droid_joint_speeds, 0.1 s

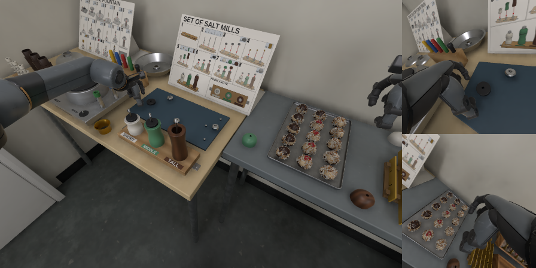R joints 122 127 -110 122 -102 72 -133, 450 -402 1096, 1 2 -100, 89 -46 0, 29, tips 17 15 108, 27 77 109, 6 44 74, -13 40 67. L joints 73 54 -83 53 -92 37 -143, 759 245 897, 5 -23 -97, -97 -25 1, 28, tips 17 -16 108, 27 -77 109, 6 -43 75, -13 -40 67. Torso joints 641. Base. Head 0 49. Camera 128 0 1393, 66 0 -75, 0 -100 0

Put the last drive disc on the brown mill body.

[-0.13, 0.18, 0.14, -0.26, 0.06, 0.00, -0.43, 0.70, 0.000, 0.000, 0.000, 0.000, 0.000, 0.000, 0.000, 0.000, 0.000, 0.000, 0.000, 0.000, 0.00, 0.00, 0.00, -0.01, 0.00, 0.00, -0.01, 0.71, 0.000, 0.000, 0.000, 0.000, 0.000, 0.000, 0.000, 0.000, 0.000, 0.000, 0.000, 0.000, 0.000, 0.000, 0.000, 0.00, 0.00, 0.00]
